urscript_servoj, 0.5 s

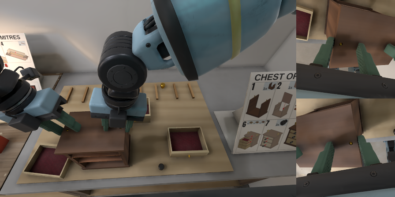R joints 150 5 -115 111 119 -49 91, 365 69 193, 0 22 -98, 0 -98 -22, 46. L joints 125 64 -92 133 -76 76 -111, 365 200 196, 0 -30 -95, 0 -95 30, 43. Torso joints 419. Base. Head -3 50. Camera 184 -4 521, 64 -3 -77, -5 -100 0
servoj([2.6219, 0.0834, -2.0008, 1.9348, 2.0710, -0.8474, 1.5921]) # right
rq_move(149) # right
servoj([2.1769, 1.1223, -1.5976, 2.3299, -1.3225, 1.3253, -1.9456]) # left
rq_move(154) # left
set_torso([0.419])
set_base([0.000, 0.000, 0.0000])
set_head([-0.0525, 0.8737])

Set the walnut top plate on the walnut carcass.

servoj([2.6040, 0.0854, -2.0105, 1.9446, 2.0357, -0.7867, 1.6083]) # right
rq_move(158) # right
servoj([2.1774, 1.1322, -1.6368, 2.3375, -1.3318, 1.2587, -1.9653]) # left
rq_move(163) # left
set_head([-0.0541, 0.8736])
